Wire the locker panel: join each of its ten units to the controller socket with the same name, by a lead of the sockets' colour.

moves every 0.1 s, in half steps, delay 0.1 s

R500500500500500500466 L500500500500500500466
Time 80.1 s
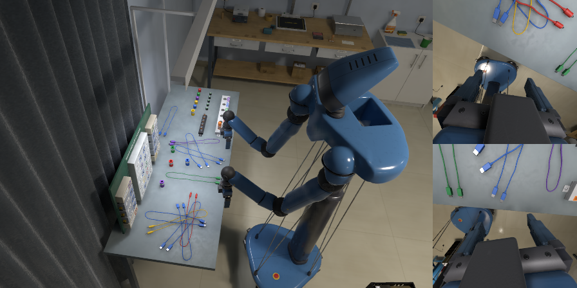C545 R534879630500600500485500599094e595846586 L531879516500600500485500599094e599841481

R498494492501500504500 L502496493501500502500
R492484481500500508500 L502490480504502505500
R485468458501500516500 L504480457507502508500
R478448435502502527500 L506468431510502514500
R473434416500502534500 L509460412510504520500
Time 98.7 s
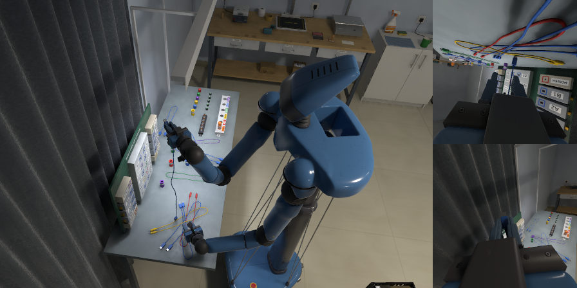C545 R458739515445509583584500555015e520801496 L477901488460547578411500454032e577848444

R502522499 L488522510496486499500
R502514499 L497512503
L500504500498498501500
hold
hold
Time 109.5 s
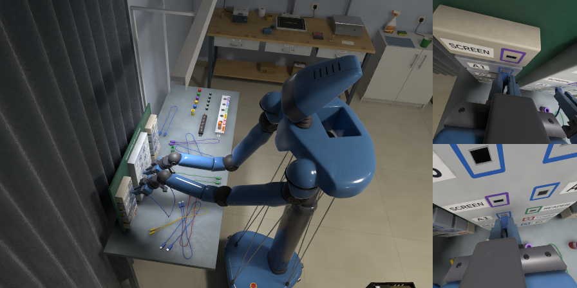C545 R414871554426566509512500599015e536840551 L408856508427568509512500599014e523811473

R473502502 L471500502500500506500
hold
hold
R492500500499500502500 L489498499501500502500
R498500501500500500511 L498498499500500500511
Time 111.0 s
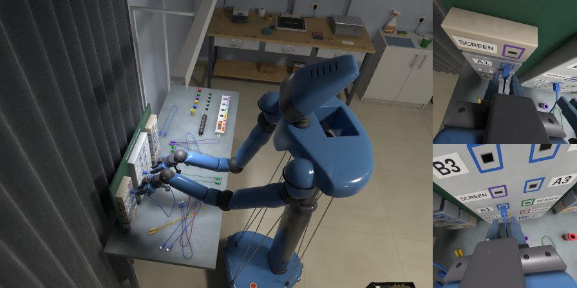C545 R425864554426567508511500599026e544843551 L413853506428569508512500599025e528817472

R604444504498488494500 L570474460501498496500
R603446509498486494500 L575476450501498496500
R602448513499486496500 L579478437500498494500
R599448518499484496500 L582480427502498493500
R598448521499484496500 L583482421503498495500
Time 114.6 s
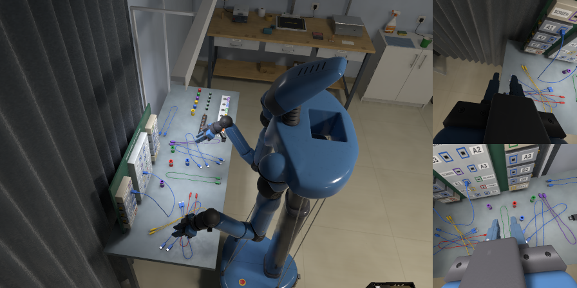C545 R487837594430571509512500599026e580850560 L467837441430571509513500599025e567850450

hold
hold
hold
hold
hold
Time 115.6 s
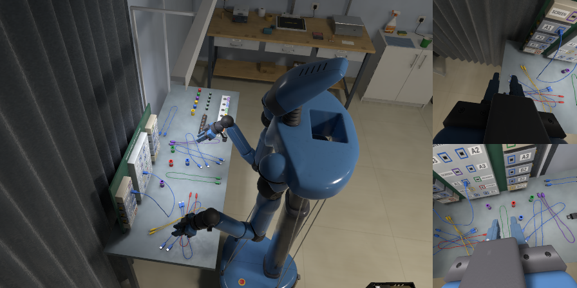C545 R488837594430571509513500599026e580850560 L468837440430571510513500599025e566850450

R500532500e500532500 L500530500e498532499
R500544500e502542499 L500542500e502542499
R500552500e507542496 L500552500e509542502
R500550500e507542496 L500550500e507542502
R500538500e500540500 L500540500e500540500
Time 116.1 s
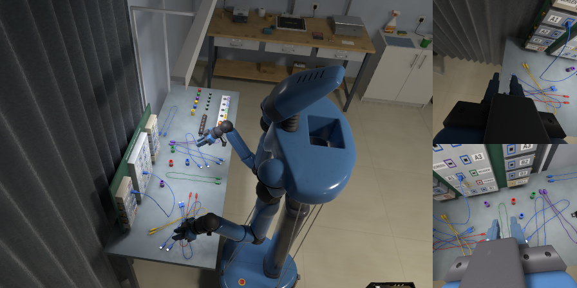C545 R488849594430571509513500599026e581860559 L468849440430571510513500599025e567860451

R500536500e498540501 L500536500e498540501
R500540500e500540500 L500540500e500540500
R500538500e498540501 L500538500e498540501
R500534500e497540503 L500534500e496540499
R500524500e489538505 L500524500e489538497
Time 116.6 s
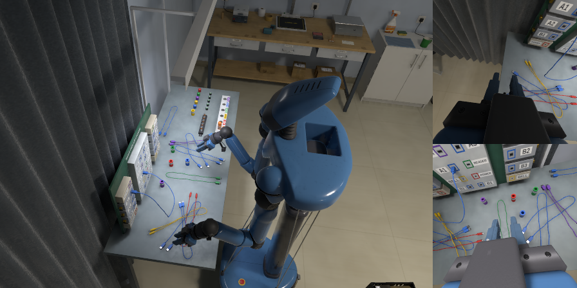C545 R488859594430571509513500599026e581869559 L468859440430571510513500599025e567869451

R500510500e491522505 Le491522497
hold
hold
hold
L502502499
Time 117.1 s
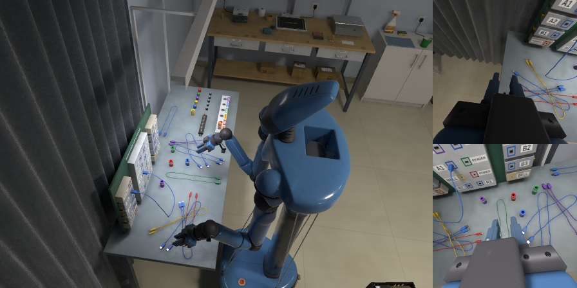C545 R488861594430571509513500599026e580874560 L468861440430571510513500599025e565874450

L501502502500500500495
L493508511501498498500
L484514524503494495500
L468528547504488493500
L456540568505482490500
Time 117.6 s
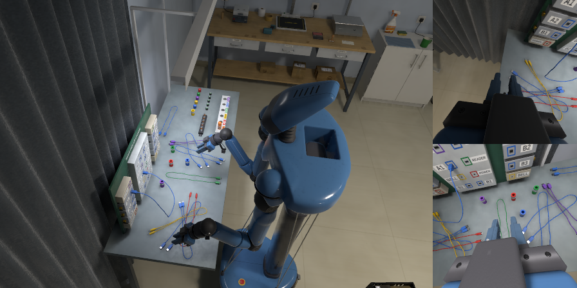C545 R488861594430571509513500599026e580874560 L465864444431572508510498600020e565874450

L445548581505476490500
L440554585503470491500
L438560585498468494500
L439560583496470499500
L439562581497470503500
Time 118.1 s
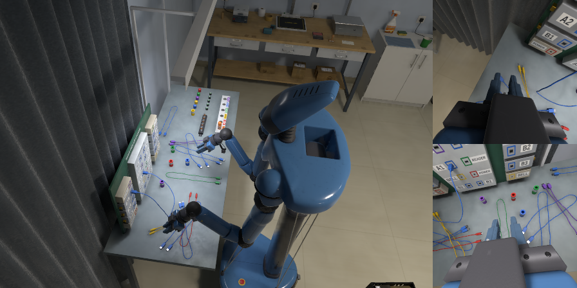C545 R488861594430571509513500599026e580874560 L450879467437577492484497599020e555873454

L440566577496472507500
L441572568495476510500
L445574558495480510500
L456568540496486507500
L468560524499492502500
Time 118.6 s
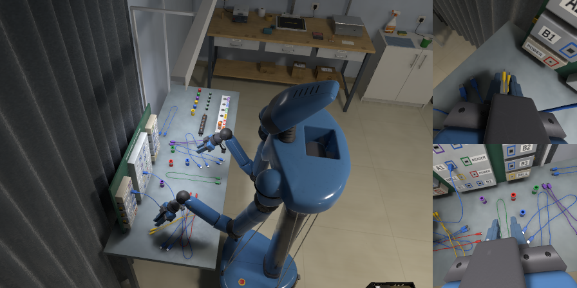C545 R488861594430571509513500599026e580874560 L434897485436572474461499592020e543869464

L480544508499496502500
L489528499
R502500499 L498514499500500500500
hold
hold
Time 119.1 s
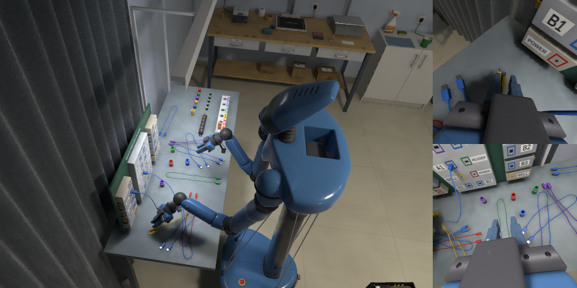C545 R488861594430571509513500599026e580874560 L430906488436571471459500591020e539867467

hold
L493502490500498500500
L484504482500496500500
L475510474500494500500
L470516469500492500500
L470526469500492500500
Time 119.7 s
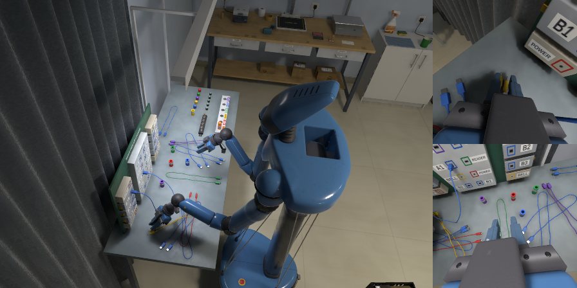C545 R488861594430571509513500599026e580874560 L426908483437571469456500590020e535866467

L478536475500492500500
L487538485
L494536493
L498526499
L502514501
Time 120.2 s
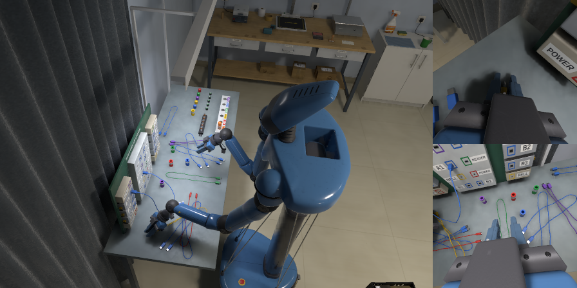C545 R488861594430571509513500599026e580874560 L422917478438571466451500587020e531864468

L510506505
L517502509
L522500512
L525500513
L522500512
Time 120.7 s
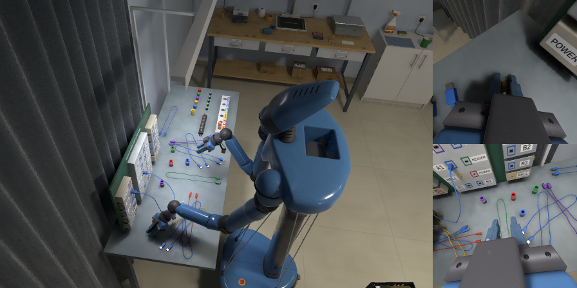C545 R488861594430571509513500599026e580874560 L425919480438571466452500588020e533865468

L517502509
hold
hold
L502502499499500498479
hold
hold
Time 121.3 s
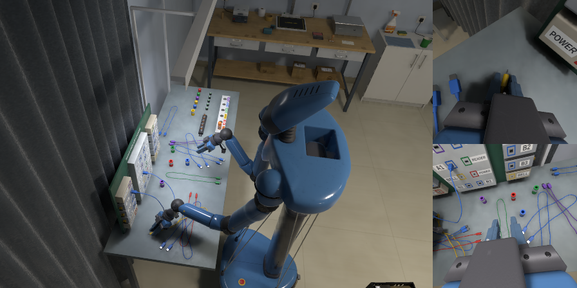C545 R488861594430571509513500599026e580874560 L428918482438571466452500587020e536866468

hold
hold
hold
hold
hold
L501498489501498498500
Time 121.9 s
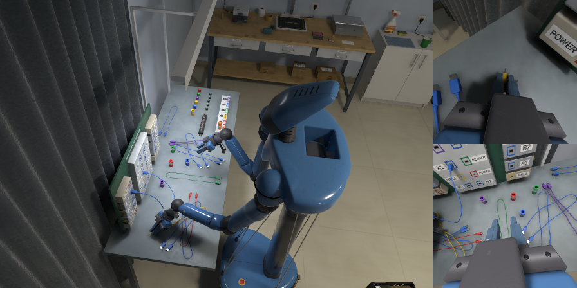C545 R488861594430571509513500599026e580874560 L428919482438571466452500588011e536866468

L504492478501496496500
L505476461502494493500
L502456451506494492500
L495432456510496493500
L486412467513500496500
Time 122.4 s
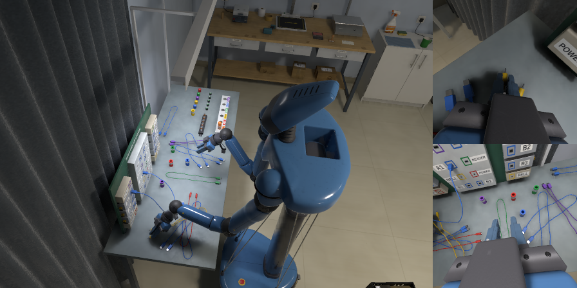C545 R488861594430571509513500599026e580874560 L429912473444575466448500586011e536867464

L478392484517508501500
L472376498519514507500
L473368508520518511500
L477366515521520513500
L484364524521524515500
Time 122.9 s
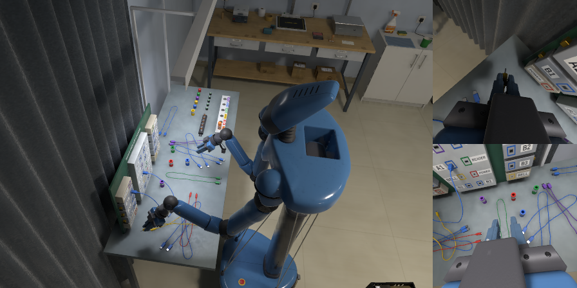C545 R488861594430571509513500599026e580874560 L423880471438577486459483589011e530865461

L491366532520528517500
L503366537518532520500
L517366541516536520500
L535372546516540520500
L550380554516542518500
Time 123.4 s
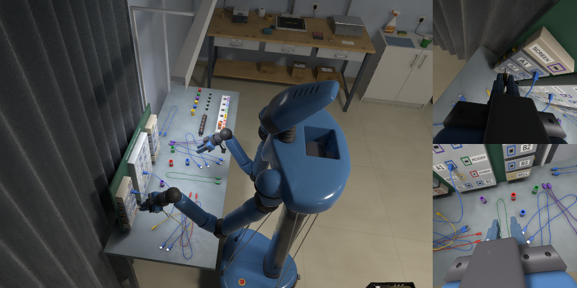C545 R488861594430571509513500599026e580874560 L423846480427567516487464592011e523861460

L567394561513544517500
L581406568511548516500
L595422574508552514500
L605434577508554512500
L609444578505554511500
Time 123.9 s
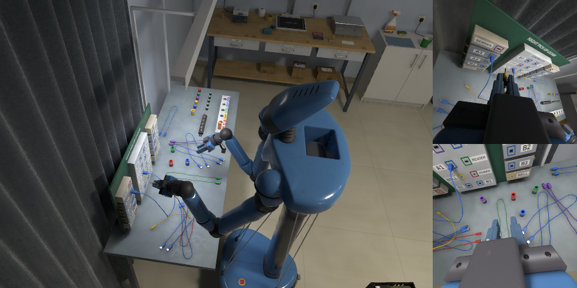C545 R488861594430571509513500599026e580874560 L443818497433551554532455583011e519859459

L611452577503552510500
L612456573503552510500
L608458568503550510500
L604456563503548510500
L601456559505548511500
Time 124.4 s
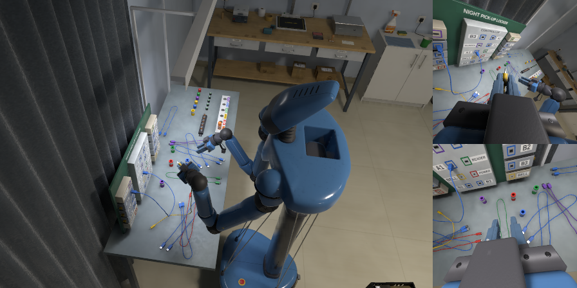C545 R488861594430571509513500599026e580874560 L473804516461543581572459556011e516856464

L595454553505546511500
L590450548506542513500
L582444542506538513500
L574442536508536512500
L566440530508532512500
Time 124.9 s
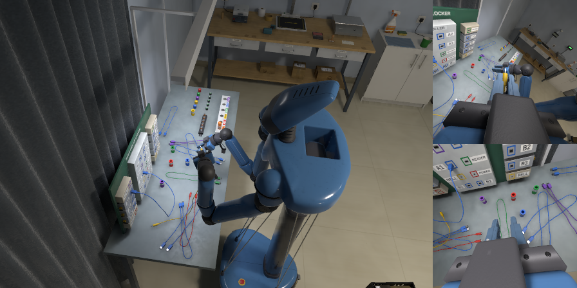C545 R488861594430571509513500599026e580874560 L498791530492537593592468521011e510849473

R502500499500500500503 L556440525508526512500
R507506496494506495500 L544440520507522510500
R516514491489514491500 L536440516509520510500
R528528481480526483500 L529442514509516510500
R542542473474538475500 L524444511509512508500
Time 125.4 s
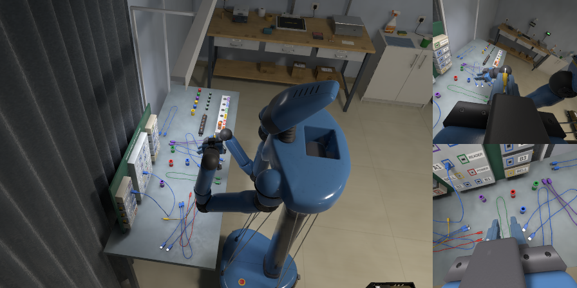C545 R490863593433573510518503598026e580874560 L513775536511530595598479495011e502837482

R552550465470548469500 L521442508509510508500
R557554462468554470500 L517442507509508508500
R559558459469558472500 L512442507509506508500
R560560457467560472500 L510440505509506508500
R559562453463560476500 L505438503508504506500
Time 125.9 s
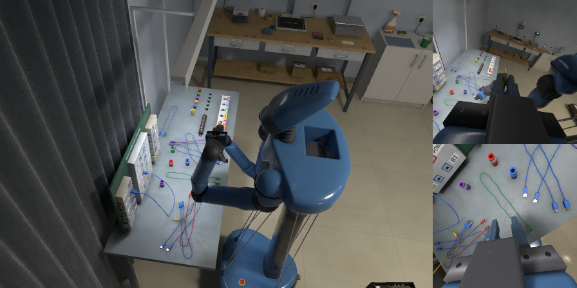C545 R505878582462592511567519572029e588874557 L518757539518523596598488484011e495821489

R553564453460556479500 L502438501508502506500
R542564452454550480500 L499440502510500505500
R534558452446544481500 L498440501509500503500
R528550454440540482500 L496440499507498504500
R521544458439536485500 L493440498507498504500
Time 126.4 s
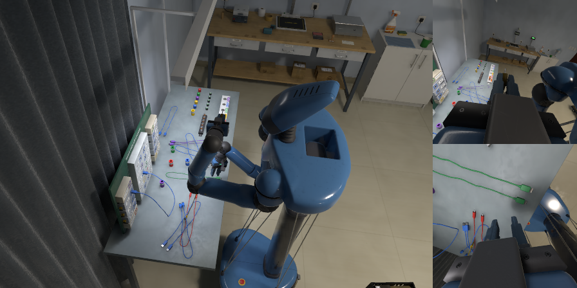C545 R516894570480597487593523527029e595873554 L518742539519517597598494482011e491810490

R514530469453526489500 L491440498507498504500
R506510486477510494500 L493444498507496504500
R501500496494502500500 L497466497
L499488498
hold
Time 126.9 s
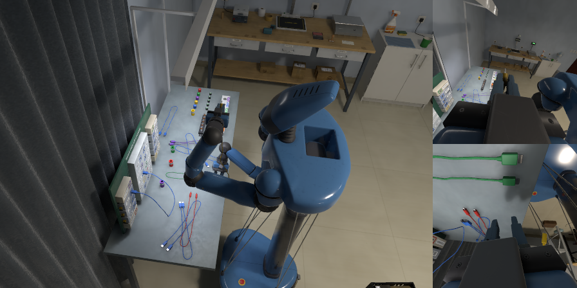C545 R519900564482589458598520501029e596873551 L516728539516512598599498484011e488798490

hold
hold
hold
hold
hold
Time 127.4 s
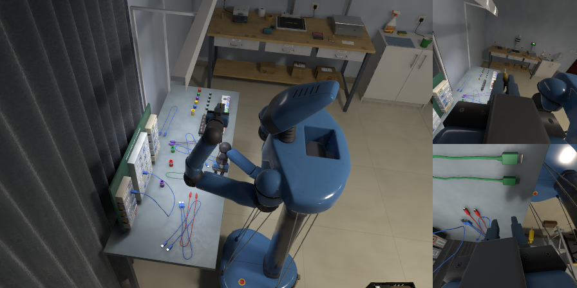C545 R519900564482589458598520501029e596873551 L516728539516512598599498484011e488798490

hold
hold
hold
hold
hold
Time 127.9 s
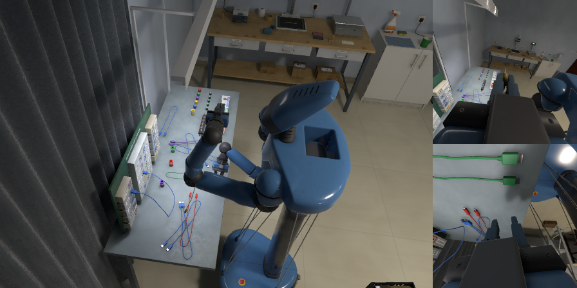C545 R519900564482589458598520501029e596873551 L516728539516512598599498484011e488798490

hold
hold
hold
hold
hold
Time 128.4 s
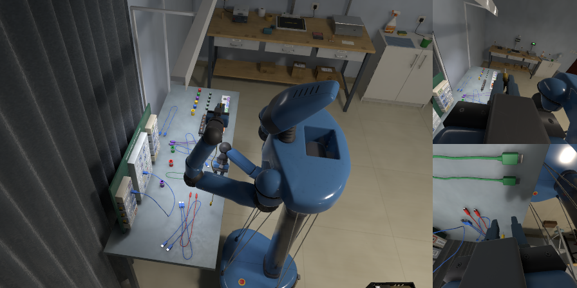C545 R519900564482589458598520501029e596873551 L516728539516512598599498484011e488798490

hold
hold
hold
hold
hold
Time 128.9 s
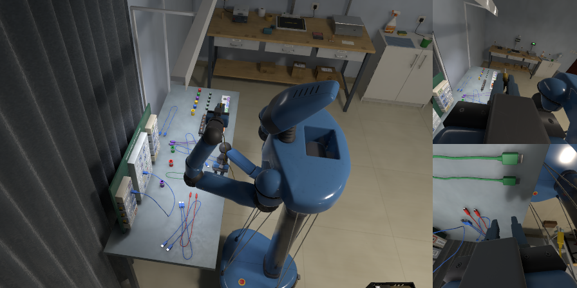C545 R519900564482589458598520501029e596873551 L516728539516512598599498484011e488798490

hold
hold
hold
hold
hold
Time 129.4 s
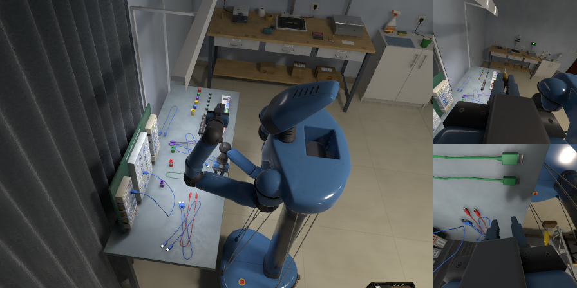C545 R519900564482589458598520501029e596873551 L516728539516512598599498484011e488798490

hold
hold
hold
hold
hold
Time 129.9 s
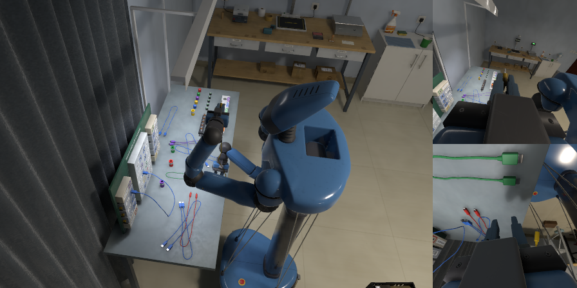C545 R519900564482589458598520501029e596873551 L516728539516512598599498484011e488798490

hold
hold
hold
hold
hold
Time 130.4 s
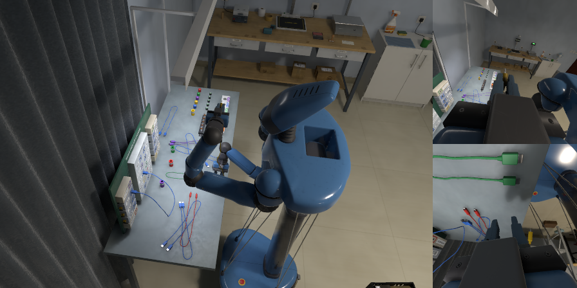C545 R519900564482589458598520501029e596873551 L516728539516512598599498484011e488798490

hold
hold
hold
hold
hold
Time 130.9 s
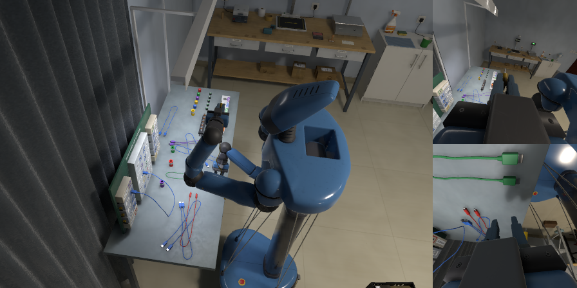C545 R519900564482589458598520501029e596873551 L516728539516512598599498484011e488798490

hold
hold
hold
hold
hold
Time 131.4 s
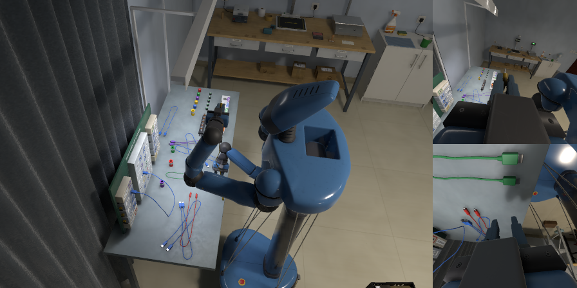C545 R519900564482589458598520501029e596873551 L516728539516512598599498484011e488798490

hold
hold
hold
hold
hold
